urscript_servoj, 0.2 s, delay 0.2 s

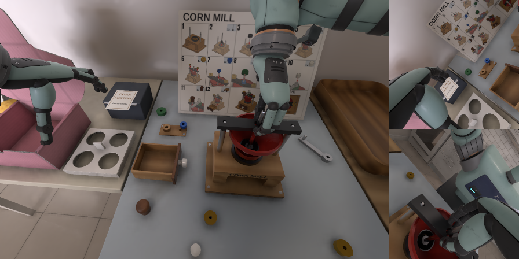R joints 126 57 -90 91 -78 129 18, 449 -119 173, 0 6 -100, -100 6 1, 21, tips 12 22 104, 19 55 106, 5 55 105. L joints 99 93 -44 135 123 -98 87, 441 204 202, 0 0 -100, -97 26 0, 81, tips 13 25 95, 18 -104 95, 3 -104 96. Torso joints 124. Base. Camera 236 2 402, 65 1 -76, 1 -100 0
servoj([2.1911, 0.9995, -1.5637, 1.5878, -1.3577, 2.2536, 0.3110]) # right
rq_move(190) # right
set_thumb([0.012, 0.022, 0.104]) # right
set_index([0.019, 0.055, 0.106]) # right
set_middle([0.005, 0.055, 0.105]) # right
servoj([1.7326, 1.6200, -0.7671, 2.3566, 2.1511, -1.7142, 1.5108]) # left
rq_move(0) # left
set_thumb([0.013, 0.025, 0.095]) # left
set_index([0.018, -0.104, 0.095]) # left
set_middle([0.003, -0.104, 0.096]) # left
set_torso([0.124])
set_base([0.000, 0.000, 0.0000])

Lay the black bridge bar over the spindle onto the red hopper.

servoj([2.1696, 0.9964, -1.5615, 1.5986, -1.3559, 2.2236, 0.3278]) # right
rq_move(237) # right
set_thumb([0.015, 0.041, 0.098]) # right
set_index([0.018, 0.045, 0.103]) # right
set_middle([0.005, 0.045, 0.101]) # right
set_thumb([0.012, 0.025, 0.095]) # left
set_base([0.000, 0.000, 0.0002])
